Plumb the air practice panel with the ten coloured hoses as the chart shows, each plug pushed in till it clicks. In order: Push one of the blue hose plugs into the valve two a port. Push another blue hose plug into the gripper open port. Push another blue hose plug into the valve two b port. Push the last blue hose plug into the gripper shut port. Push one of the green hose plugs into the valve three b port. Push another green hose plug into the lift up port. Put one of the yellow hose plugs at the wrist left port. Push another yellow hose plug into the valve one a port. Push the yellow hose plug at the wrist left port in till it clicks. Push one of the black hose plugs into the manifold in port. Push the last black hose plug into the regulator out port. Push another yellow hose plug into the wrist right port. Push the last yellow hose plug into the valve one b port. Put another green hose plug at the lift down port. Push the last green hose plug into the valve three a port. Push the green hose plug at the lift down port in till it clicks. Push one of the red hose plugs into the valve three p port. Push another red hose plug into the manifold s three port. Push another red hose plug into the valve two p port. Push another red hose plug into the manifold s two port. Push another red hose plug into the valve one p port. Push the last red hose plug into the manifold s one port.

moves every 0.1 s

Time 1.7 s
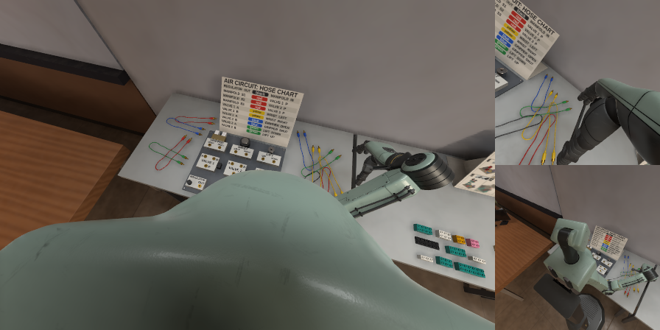C564 R609651320500600500523500597115t519487648i527625649m505626650r484626645e550653265 E513565

hold
E495490
E483466
E470439
E463425
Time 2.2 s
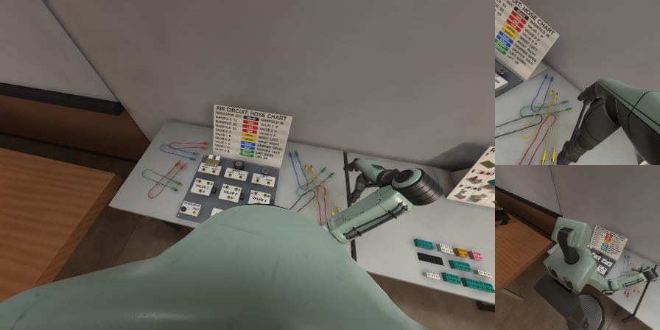C557 R604653325500600500517500598115t519487648i527625649m505626650r484626645e548655266 E510558

E466432
hold
hold
hold
hold
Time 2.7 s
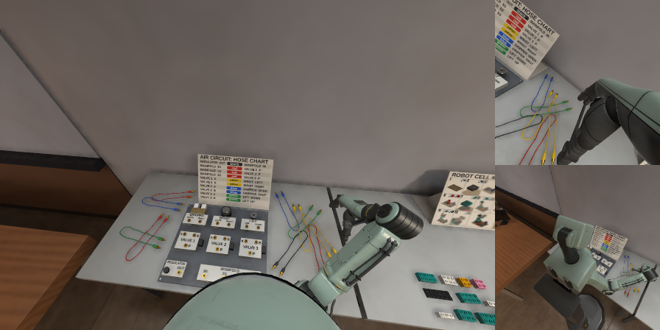C544 R593658333500600500506500600115t519487648i527625649m505626650r484626645e543659268 E503544

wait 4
Ri498500500m500489500r500496501
Ri496500500m500459491r500473498
Ri494500499m502435465r501432476
Ri494500499m503442447r502430446
Rm504469455r503455439
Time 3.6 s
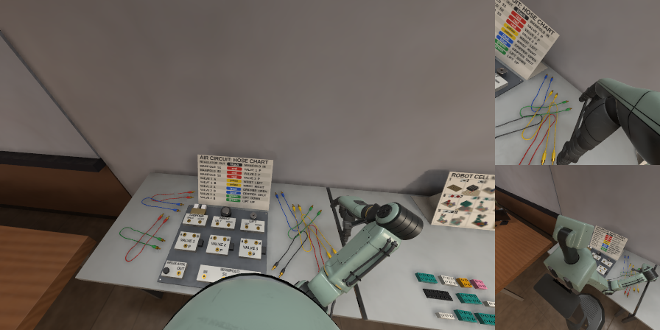C544 R593658333500600500506500600087t519487648i521625648m506561617r485561622e543659268 E503544

Rm502493476r502487458
Rm500498490
Rm500499494r500500495
hold
R494501501t500503501i500490502
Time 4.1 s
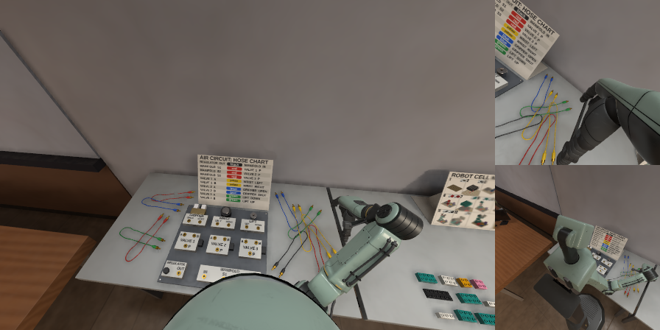C544 R592658333500600500506500600083t519487647i520625648m508552590r486548580e543659268 E503544

R484503504500499499500t500507501i500487502
R473506507500498498500t500510501i500485501
R462509509501498498500t500511500i500488500
R453511511501498497500t500510500i500489499
R446513513501497496500t500510500i500490493
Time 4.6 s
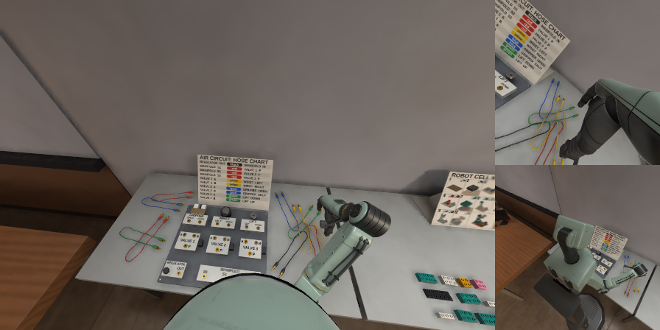C544 R579661337503600501503499600061t520499649i520606650m508552589r486548580e531664266 E503544

R441514514501496496500t500510500i501489488
R439514514501496497500t500510496i502490484
R440514514501497497500t500511489i502491487
R443514513502497497500t502511484i502491493
R445513513502497498500t502509484i502491498
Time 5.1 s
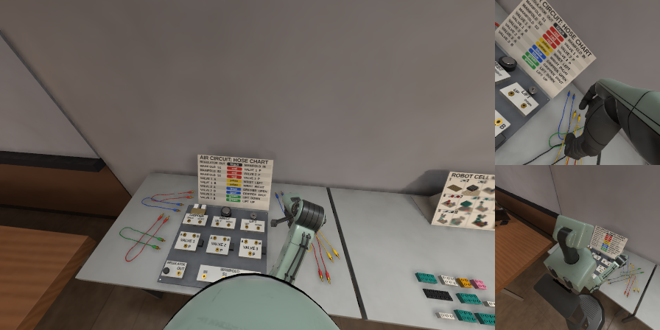C544 R544669345512599503496498600033t521518639i522587631m508552589r486548580e512670257 E503544

R446513513501497498500t502509490i501494500
R447513513501496497500t500509495i500495499
R447513512502496497500t500509499i500496500
R447513512502497498500t500507500
R448513512501497498500t500502500i500498500
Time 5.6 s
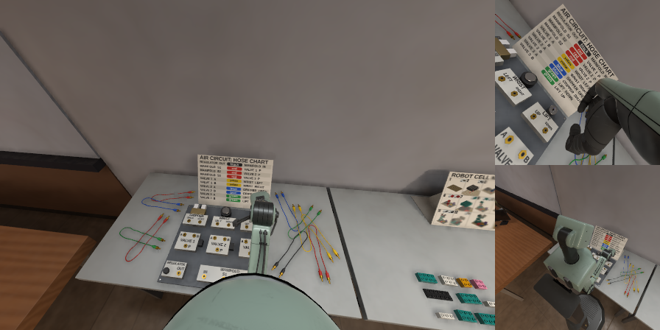C544 R514676353518598505491496599015t522531629i523579631m508552589r486548580e504671251 E503544

R448513513501497498500t500501500
R446513514501497498500t500502500
R444513514501497497500t500499499i500499499
R442514514502496497500t500500499i500499500
R440514515502496498500t500500499
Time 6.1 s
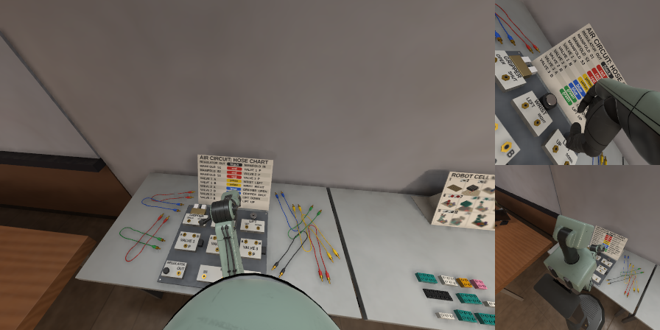C544 R484684360524597508484496599014t522532628i523578630m508552589r486548580e500670254 E503544

R440514515501497498500t501505499i501496499m500500499r500500499
R439514515501497497500t501508498i501493497m500500496r500500496
R439515515501496497500t500500501i500501500m500500501r501500500
R439515515501496497500t499499501m500500502r500500501
R439514514501496498500t499497502
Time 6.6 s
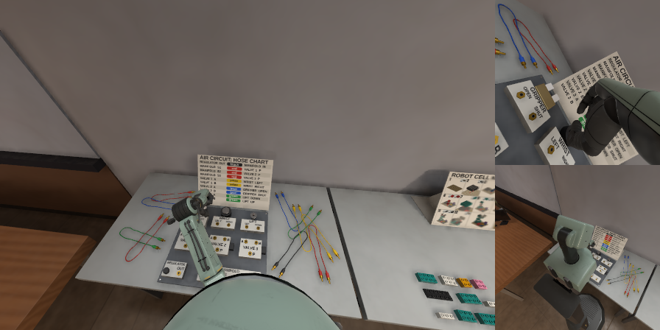C544 R450692369531595511478496598009t522536628i524576630m508552589r487548579e488667266 E503544

R440514515502496498500r500500501
R441514515502497498500
R442513514501497498500
R445513514501497498500
R451513513501497498500
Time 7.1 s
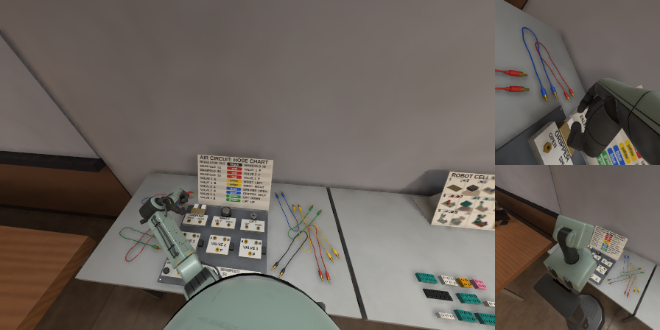C544 R420699376535592515473495596011t522535629i524578630m508552590r487548580e468658278 E503544

R456512511501497499500
R464511510501498500500
R472512508500499500500
R481513506500499500500
R488513505
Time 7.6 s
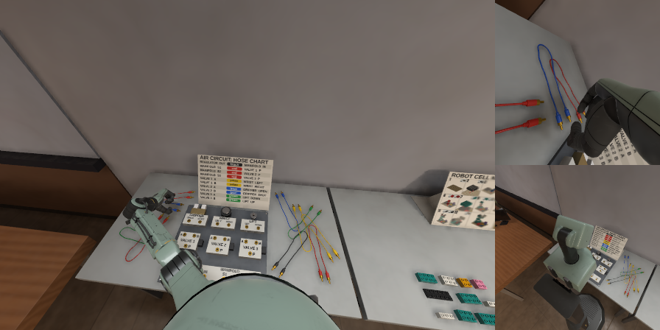C544 R399706381538591517469495595011t522535629i524578630m508552590r487548580e454647286 E503544

R496512503
R500508501
R501505500
hold
R501500501
